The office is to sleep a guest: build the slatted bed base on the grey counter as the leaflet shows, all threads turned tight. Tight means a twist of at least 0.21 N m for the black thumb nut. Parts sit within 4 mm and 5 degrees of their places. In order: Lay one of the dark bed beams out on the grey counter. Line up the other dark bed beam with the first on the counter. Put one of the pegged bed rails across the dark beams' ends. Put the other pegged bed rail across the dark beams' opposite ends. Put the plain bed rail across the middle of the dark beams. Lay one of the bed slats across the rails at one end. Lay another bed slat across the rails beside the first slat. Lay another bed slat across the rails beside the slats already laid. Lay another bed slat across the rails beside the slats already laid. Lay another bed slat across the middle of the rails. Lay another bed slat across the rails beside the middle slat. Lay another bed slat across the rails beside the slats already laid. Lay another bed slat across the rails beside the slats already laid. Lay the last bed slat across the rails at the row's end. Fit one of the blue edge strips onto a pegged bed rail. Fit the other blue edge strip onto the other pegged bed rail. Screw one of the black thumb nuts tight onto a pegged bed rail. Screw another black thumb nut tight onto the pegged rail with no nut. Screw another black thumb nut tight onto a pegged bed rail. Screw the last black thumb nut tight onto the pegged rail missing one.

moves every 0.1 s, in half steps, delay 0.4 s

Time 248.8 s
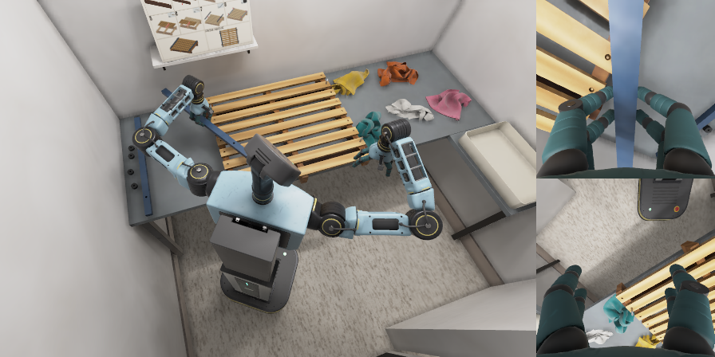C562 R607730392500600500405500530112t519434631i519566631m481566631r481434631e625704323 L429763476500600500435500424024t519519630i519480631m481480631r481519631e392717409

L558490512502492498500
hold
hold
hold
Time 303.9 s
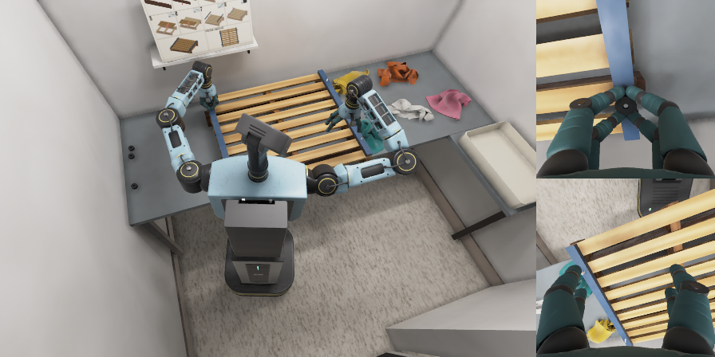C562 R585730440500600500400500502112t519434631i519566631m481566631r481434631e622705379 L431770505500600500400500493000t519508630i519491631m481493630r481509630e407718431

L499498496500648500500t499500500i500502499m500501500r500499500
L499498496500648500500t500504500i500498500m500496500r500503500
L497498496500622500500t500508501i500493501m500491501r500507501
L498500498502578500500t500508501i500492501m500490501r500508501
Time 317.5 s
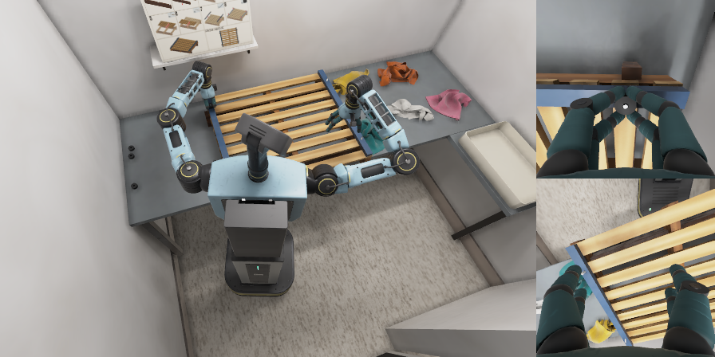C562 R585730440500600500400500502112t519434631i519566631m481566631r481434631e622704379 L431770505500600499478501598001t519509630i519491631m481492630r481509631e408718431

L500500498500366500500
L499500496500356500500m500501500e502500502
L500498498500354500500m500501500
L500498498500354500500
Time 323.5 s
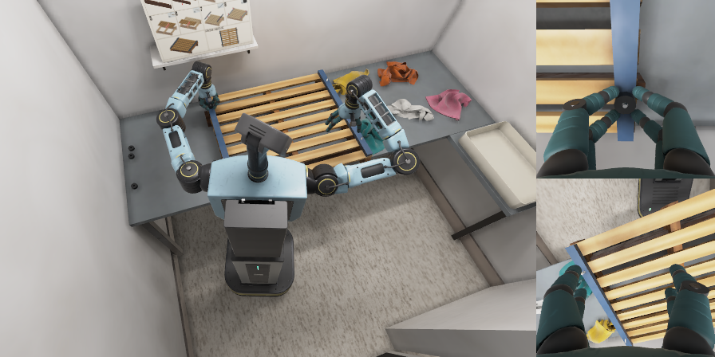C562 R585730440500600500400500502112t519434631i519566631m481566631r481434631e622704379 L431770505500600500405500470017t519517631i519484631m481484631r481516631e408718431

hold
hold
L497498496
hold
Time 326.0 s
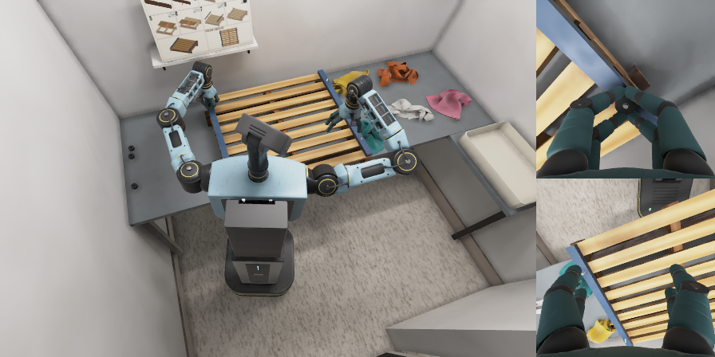C562 R585730440500600500400500502112t519434631i519566631m481566631r481434631e622704379 L431770505500600500411500546000t519505629i519492631m481496629r481508630e408718431

Lt499504501i500503499m500496501
Li500502499r500498499
Lt499507502i500499500m500492502r500501500
Lt499512502i500494500m500487502r500506500
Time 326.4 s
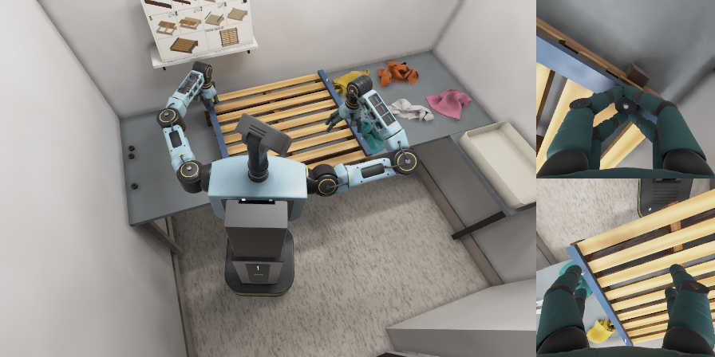C562 R585730440500600500400500502112t519434631i519566631m481566631r481434631e622704379 L431770505500600500423500564000t520505629i519490631m481497629r481510631e408718431

Lt499516502i500490500m500483502r500510500
Lt499515502i500490500m500482503
Lm500482502
L499498496m500492501
Li500499500m500498500
Lm500502500
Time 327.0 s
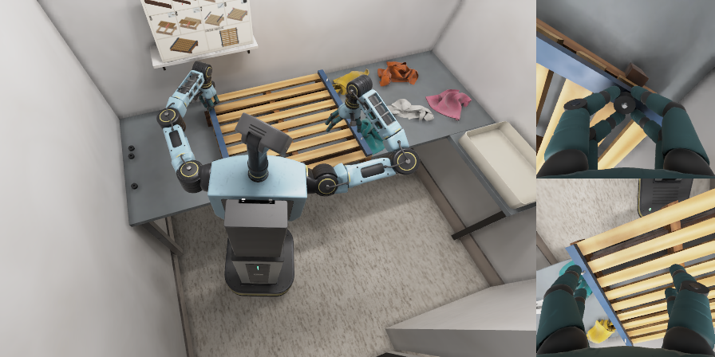C562 R585730440500600500400500502112t519434631i519566631m481566631r481434631e622704379 L431770505500600500423500564018t519517631i519483631m481488629r481517631e408718431

Lt500499500
hold
hold
Lt500497499i500504499m500504499r500497499
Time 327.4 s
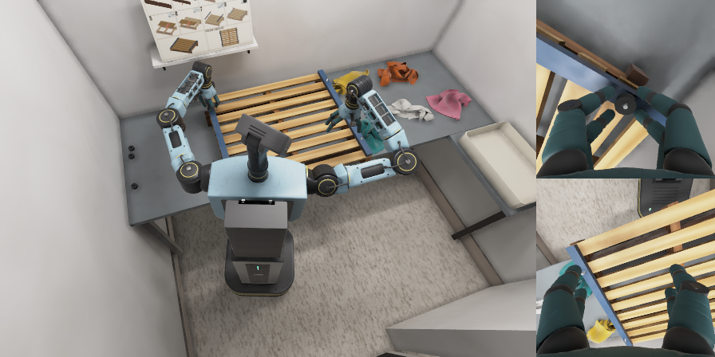C562 R585730440500600500400500501112t519434631i519566631m481566631r481434631e622704379 L431770504500600500423500564027t519522631i519479631m481477631r481521631e408718431

Lt500489496i500517494m500517494r500484494
Lt500496499i500505499m500505499r500495499
Lt500489496i500516494m500516494r500484494
Lt500501501i500500501m500500501r500501501
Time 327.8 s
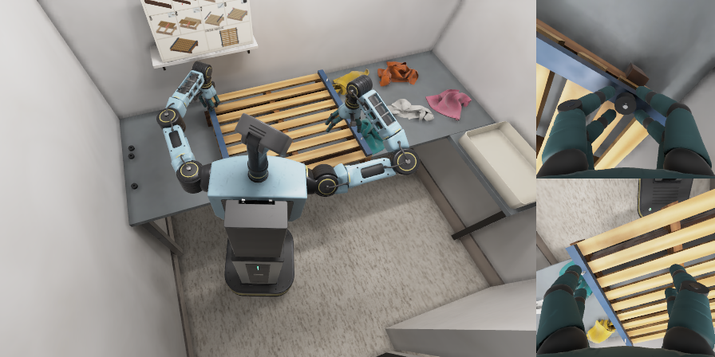C562 R585730440500600500400500502112t519434631i519566631m481566631r481434631e622704379 L431770505500600500423500564026t519521631i519479631m481479631r481521631e408718431

Lt500495498i500510496m500510496r500492497
L498498498500480500500t500507503i500492503m500492503r500509504
L498500498500442500500t500507504i500490504m500490504r500509505
L498500498500408500500t500508503i500489504m500489504r500511504
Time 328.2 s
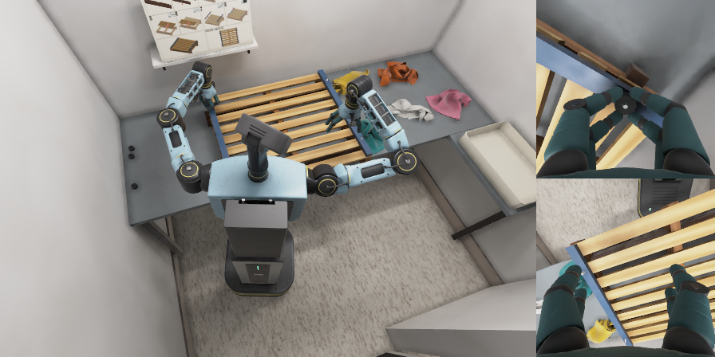C562 R585730440500600500400500502112t519434631i519566631m481566631r481434631e622704379 L431770505500600500423500564008t519513629i519489628m481489628r481511628e408718431

L499500496500386500500t500502501i500495502m500495502r500504502e502498502
L499498496500400500500t500499500i500501500m500501500r500500499
L499498496502434500500t500498499m500502499r500498499
Li500502499
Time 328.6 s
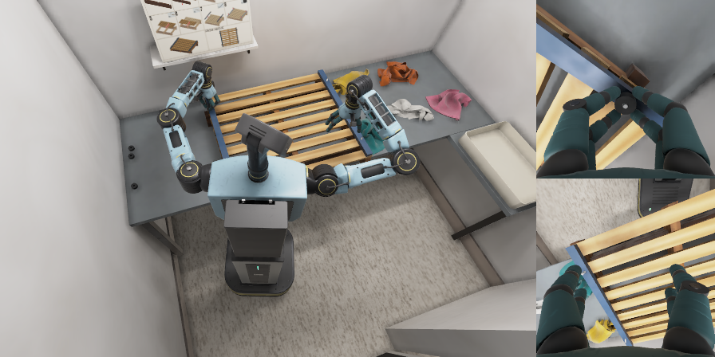C562 R585730440500600500400500502112t519434631i519566631m481566631r481434631e622704379 L431770505500600500414500550018t519517632i519484631m481484631r481516631e408718431

hold
Lt500495500i500506500m500505500r500495500
Li500505500
Lt500495500i500505500m500505500r500495500
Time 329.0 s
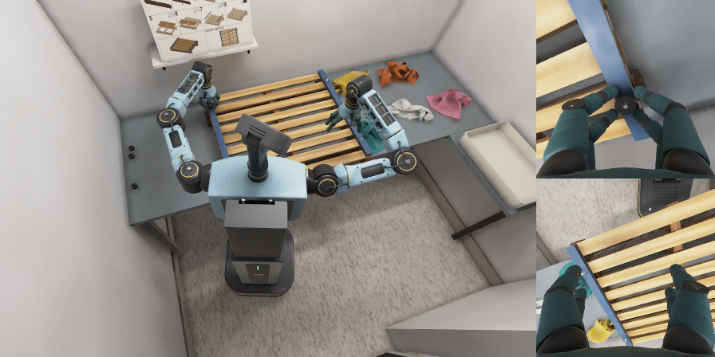C562 R585730440500600500400500502112t519434631i519566631m481566631r481434631e622704379 L431770505500600500400500502019t519517631i519482632m481482631r481518631e408718431

hold
Lt500494497i500510496m500510496r500490496
Lt500488495i500520491m500519491r500481491
Lt500490495i500517492m500516492r500483492
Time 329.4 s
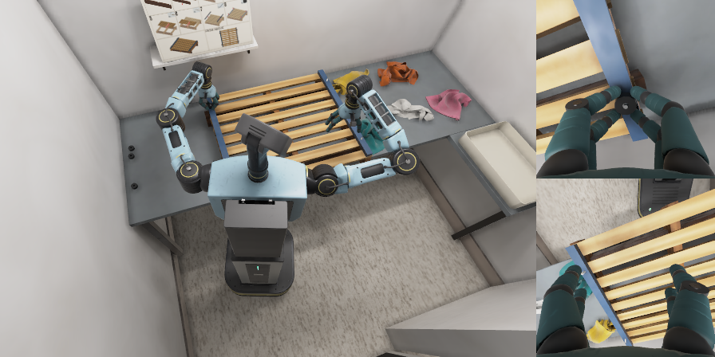C562 R585730440500600500400500502112t519434631i519566631m481566631r481434631e622704379 L431770505500600500400500500010t519513631i519487631m481486631r481514631e407718431

hold
L498496498500522500500m500513494
L500496498500566500500t499492497i500516493m500514494r500485493
L500496498500606500500t499491496i500518491m500516492r500483491
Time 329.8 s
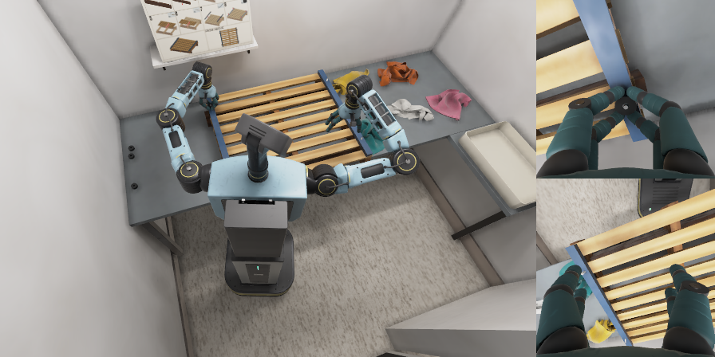C562 R585730440500600500400500502112t519434631i519566631m481566631r481434631e622704379 L431771505500600500400500500001t519508629i519491630m481492630r481509630e407718431

L498496498500630500500t499490495i500518490m500516491
L498496498500640500500t499491497i500516492m500514493e507494505
L497494496500642500500t499496498i500514493m500508495r500488494
L497494496500620500500t499499500i500512495m500504498r500490496
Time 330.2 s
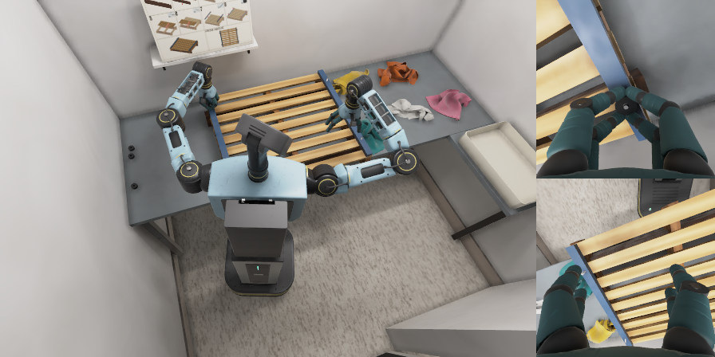C562 R585730440500600500400500502112t519434631i519566631m481566631r481434631e622704379 L431771505500600500402500519000t519507629i519494630m481494629r481506629e408718431

L497496496500578500500t499502501i500509496m500500499r500493498
Lt498504502i500507497m500497501r500495498
L498498498t498507503i500505498m500493503r500495498
L498498498502506500500t498508503i500504498m500491504r500495498
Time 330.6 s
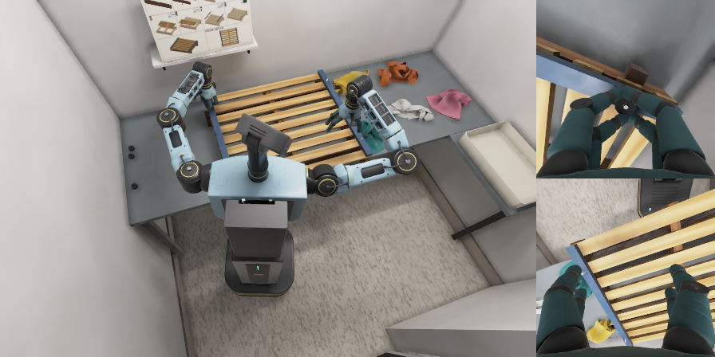C562 R585730440500600500400500502112t519434631i519566631m481566631r481434631e622704379 L431771505500600499442500581000t520501627i519492630m481500627r481507629e408718431

Lt498509504i500503499m500490505r500496499
Li500503499r500497499
Li500503499m500489505
Lt499510504i500502499r500497499
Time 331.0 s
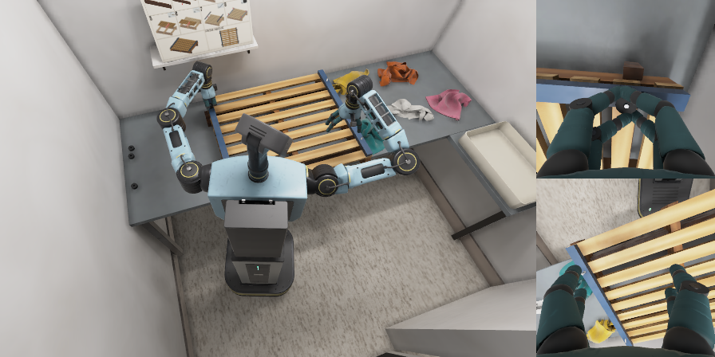C562 R585730440500600500400500502112t519434631i519566631m481566631r481434631e622704379 L431770504500600499462500593000t520499626i519490631m481502625r481511631e408718431

Lt499513504i500499499m500486505r500500499
Lt499518505i500494500m500481506r500506500
Lt499521505i500490500m500477506r500509500
Lt499522505m500476506r500509500
Lt499522504m500474506r500505500
Lt498509501m500482503
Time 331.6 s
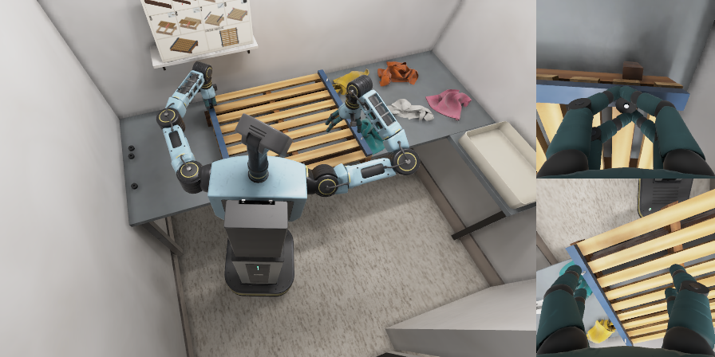C562 R585730440500600500400500502112t519434631i519566631m481566631r481434631e622704379 L431770504500600500463500593000t520500626i519489631m481502625r481512631e408718431

Lt499501500m500496501
Lt499497500m500502500
Lt500497500m500504500
hold
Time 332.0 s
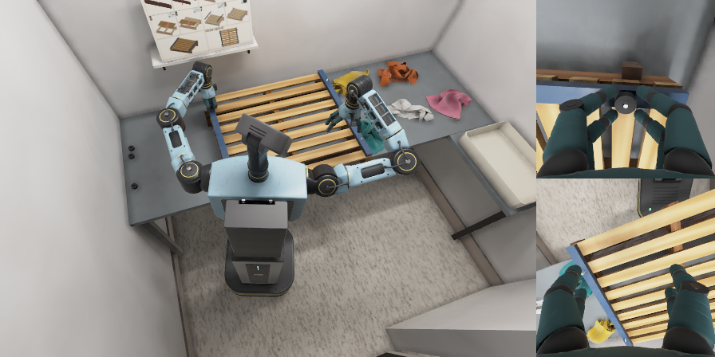C562 R585730440500600500400500502112t519434631i519566631m481566631r481434631e622704379 L431770505500600500464500593025t520521631i519480631m481481631r481520631e408718431

hold
hold
hold
hold
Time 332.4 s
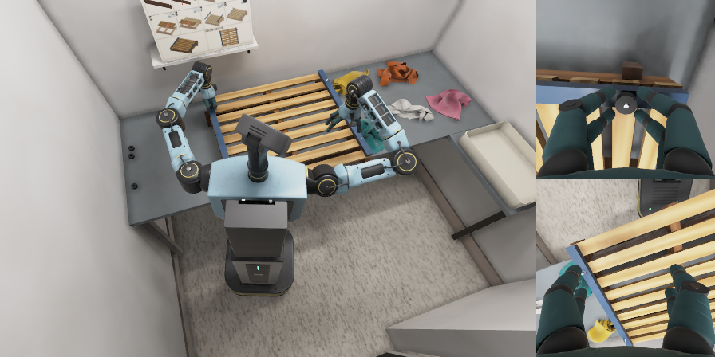C562 R585730440500600500400500502112t519434631i519566631m481566631r481434631e622704379 L431770504500600500464500593027t518522631i519479631m481477631r481521631e407718431

L498476498
L497452496500498500500
L491436491500486500500
L479434481500472500500
L453446466498446502500
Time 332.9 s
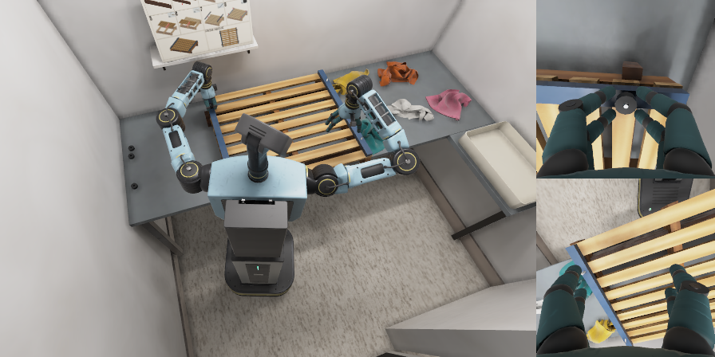C562 R585730440500600500400500502112t519434631i519566631m481566631r481434631e622704379 L431770504500600500464500593026t518521631i519479631m481479631r481521631e408718431

L429462454498426502500t500501500i500499500m500499500r500501500e440486464
L407488443500408502500e422496451
L394510435500402500500r500501500e414506440
L385526432500398500500e415512431
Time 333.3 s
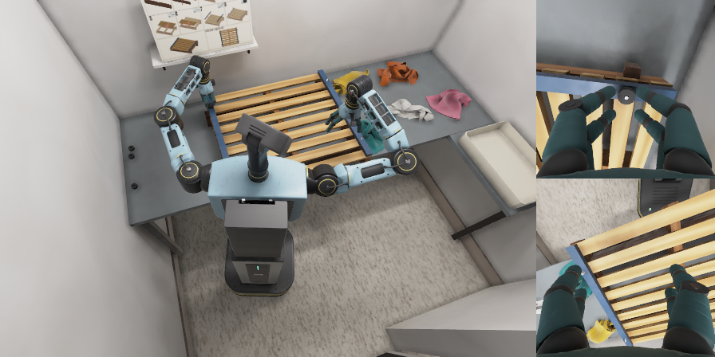C562 R585730440500600500400500502112t519434631i519566631m481566631r481434631e622704379 L430762504500600500458500591026t518521631i519479631m481479631r481521631e406715431

L381536430500398500500
L381544430500398502500
L381550430500398502500
L381550432500398502500
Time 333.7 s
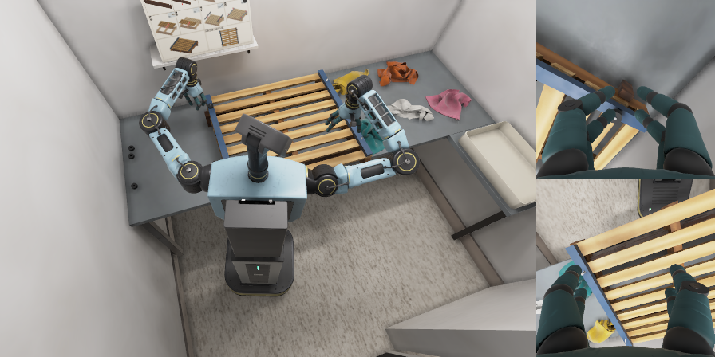C562 R585730440500600500400500502112t519434631i519566631m481566631r481434631e622704379 L417758496499600500422499563028t518522631i519478631m481478631r481521631e395714423

L379552433500400500500
L379552433500400500500
L379550435500402502500
L381550434500402502500
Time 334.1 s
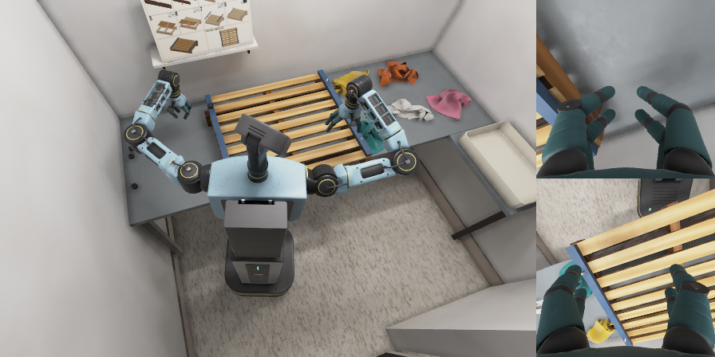C562 R585730440500600500400500502112t519434631i519566631m481566631r481434631e622704379 L396766484498600500400498504028t518522631i519478631m481478631r481522631e382716410

L381550434503402504500
L381550434503400504500
L379550435503400504500
L379550435503398504500
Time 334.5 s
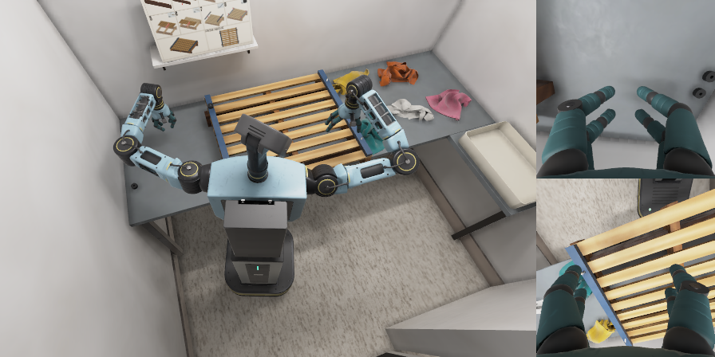C562 R585730440500600500400500502112t519434631i519566631m481566631r481434631e622704379 L376775473498600499413498450028t518522631i519478631m481478631r481522631e375719398

L379550435503398504500
L382548436503400504500
L388546439503404504500
L403540447503418504500
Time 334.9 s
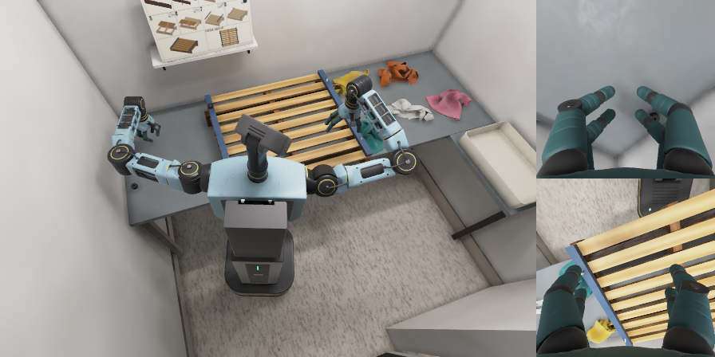C562 R584730440500600500400500502112t519434631i519566631m481566631r481434631e622704379 L357783463498600499453498412028t518522631i519478631m481478631r481522631e371720389

L425532458503434504500
L454526474502458502500
L478522487
L493516495
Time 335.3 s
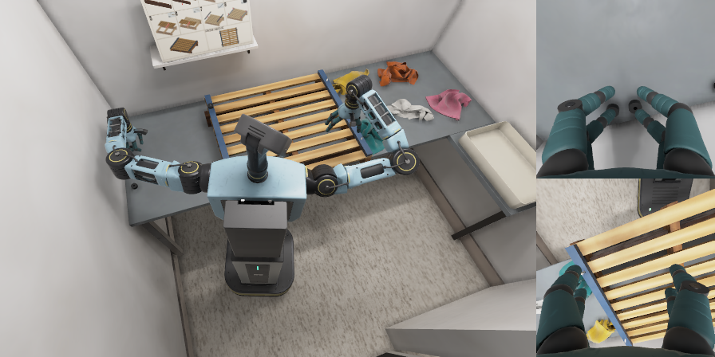C562 R584730440500600500400500502112t519434631i519566631m481566631r481434631e622704379 L338791453497600499508499400028t518522631i519478631m481478631r481522631e370721385

L500512498
hold
L502502498
hold
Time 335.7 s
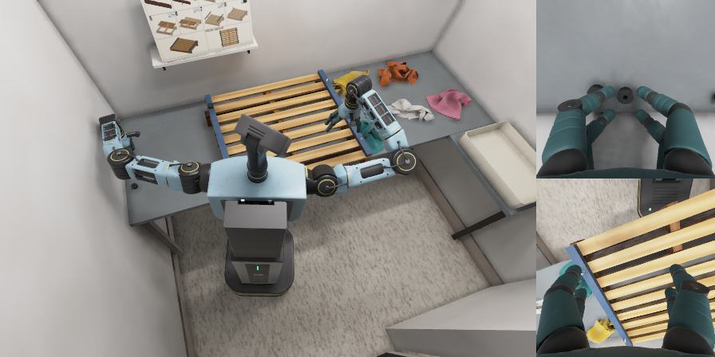C562 R584730440500600500400500502112t519434631i519566631m481566631r481434631e622704379 L330796449497600499531500405028t518522631i519478631m481478631r481522631e371722386

hold
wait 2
L504498499
hold
hold
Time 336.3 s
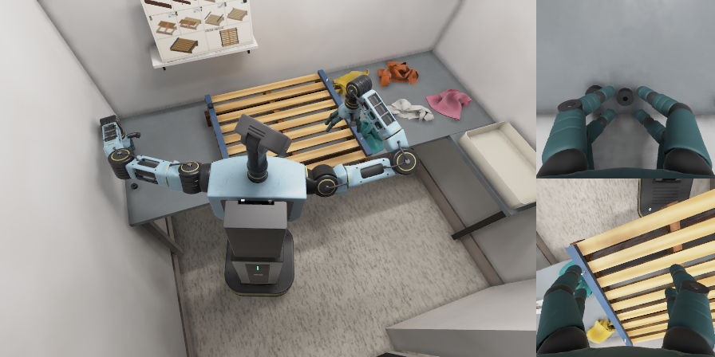C562 R584730440500600500400500502112t519434631i519566631m481566631r481434631e622704379 L330797448496600499531500405028t518522631i519478631m481478631r481522631e371723386

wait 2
L495510497
L489524495
L489538495e507508521
L493542497
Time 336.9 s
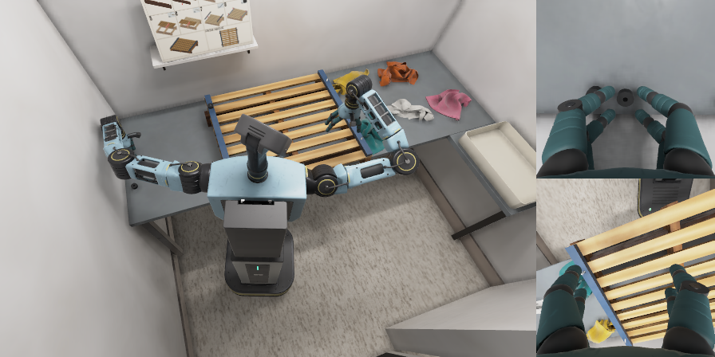C562 R584730440500600500400500502112t519434631i519566631m481566631r481434631e622704379 L330797449496600499531500405028t518522631i519478631m481478631r481522631e371723386

L497532496
hold
hold
Lt500495500i500505500m500506500r500494500
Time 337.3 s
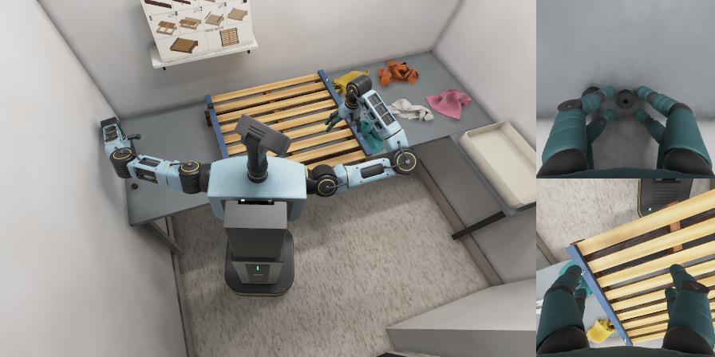C562 R584730440500600500400500502112t519434631i519566631m481566631r481434631e622704379 L329802448497600499531500405028t518522631i519478631m481478631r481522631e371724388

L500498498
Lt500495500i500505500m500506500r500494500
Lt500495500i500505500m500506500r500494500
Lt500495500i500505500m500506500r500494500
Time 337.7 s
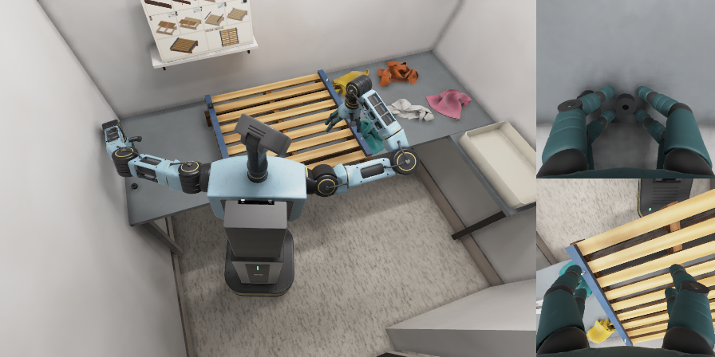C562 R584730440500600500400500502112t519434631i519566631m481566631r481434631e622704379 L328805448496600499531500405028t518522631i519478631m481478631r481522631e372724389

Lt500495500i500505500m500506500r500495500
Lt500499499i500501499m500502499r500498499
Lt500493497i500510496m500511495r500490495
Lt500489495i500517492m500518491r500482491
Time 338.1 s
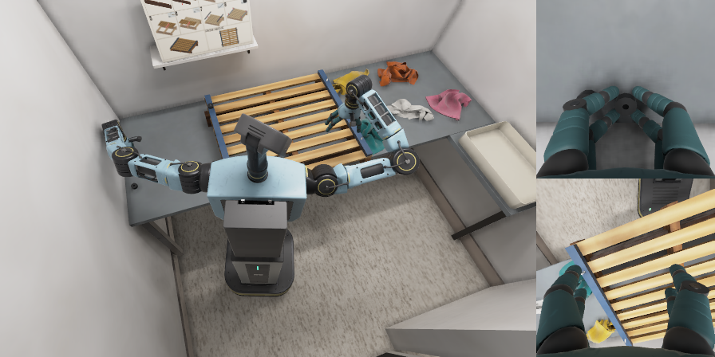C562 R584730440500600500400500502112t519434631i519566631m481566631r481434631e622704379 L328805448496600499531500405016t518516631i519484631m481484631r481515631e372725390

Li500516493
Lt500490495i500516492m500517491r500483491
Lt500491496i500514493m500515492r500485492
Lt500493497i500512494m500513494r500487494
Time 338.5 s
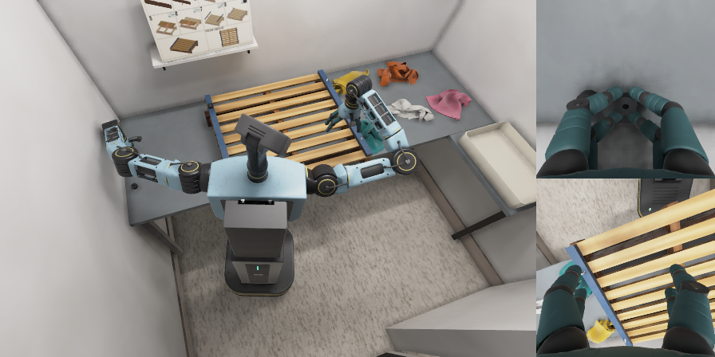C562 R584730440500600500400500502112t519434631i519566631m481566631r481434631e622704379 L328805448496600499531500405007t519512630i519489630m481489631r481510630e372725390

Lm500512494
Lt499495498i500510495m500511495r500488495
Li500509496m500510495r500489495
Lt499496498m500509495r500490495
